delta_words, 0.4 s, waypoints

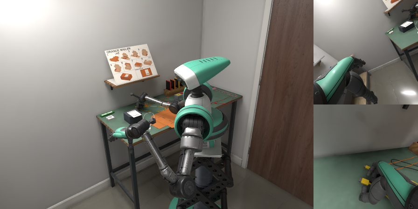R -230 911 1881, -40 91 1, 7 2 100, 18, tips 17 23 106, 17 69 108, 7 44 74, -10 41 65, -22 39 59. L -192 635 919, -20 96 18, 72 27 -64, 96, tips 15 12 123, 21 -106 124, 4 -106 125, -13 -107 122, -28 -104 102. Base. Camera 1763, -2 42 91, 100 4 0

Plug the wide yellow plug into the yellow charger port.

R right 1 down 2 tipaway 1 close 3t501503500i500500501m500500500r500500500l501501500 B500500500
